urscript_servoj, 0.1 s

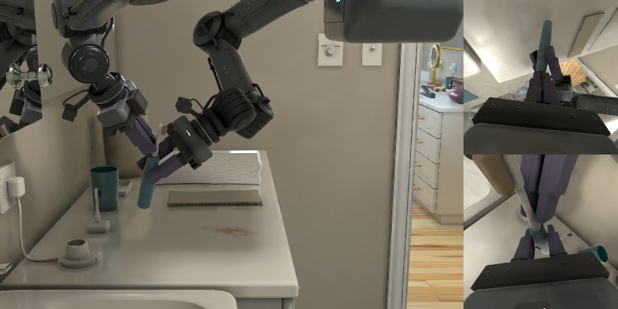R joints 64 30 -133 119 68 -70 -171, 434 -72 166, 81 17 -56, 52 -64 56, 28. L joints 82 15 -98 79 -66 30 -36, 428 -40 225, -43 -42 -80, -9 -86 50, 8. Torso joints 732. Base. Camera 255 1077 446, 1 -98 -21, -100 -1 -1
servoj([1.1211, 0.5195, -2.3167, 2.0700, 1.1808, -1.2231, -2.9771]) # right
rq_move(178) # right
servoj([1.4368, 0.2617, -1.7108, 1.3799, -1.1554, 0.5157, -0.6206]) # left
rq_move(233) # left
set_torso([0.732])
set_base([0.000, 0.000, 0.0000])

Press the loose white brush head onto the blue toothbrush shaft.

servoj([1.1205, 0.5217, -2.3154, 2.0707, 1.1786, -1.2217, -2.9750]) # right
rq_move(254) # right
servoj([1.4371, 0.2620, -1.7108, 1.3798, -1.1557, 0.5166, -0.6220]) # left
rq_move(162) # left
set_base([0.000, 0.000, -0.0002])
